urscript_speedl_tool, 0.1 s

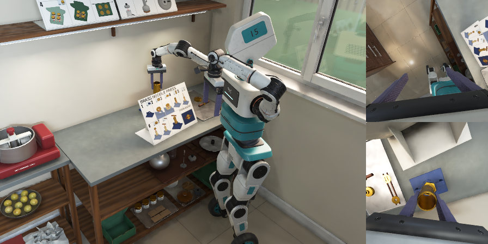R -140 1032 2141, 1 100 0, -97 1 -25, 51. L 175 770 1403, 0 100 0, -33 0 95, 128. Base. Camera 1222, 3 52 85, 100 -5 0

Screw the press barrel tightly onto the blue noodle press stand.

speedl(in_tool([0.001, 0.016, 0.077, 0.00, 0.00, -0.05]), a=5) # right
rq_move(173) # right
speedl(in_tool([0.000, 0.000, 0.000, 0.00, 0.00, 0.00]), a=5) # left
rq_move(0) # left
set_base([0.000, 0.000, 0.00])
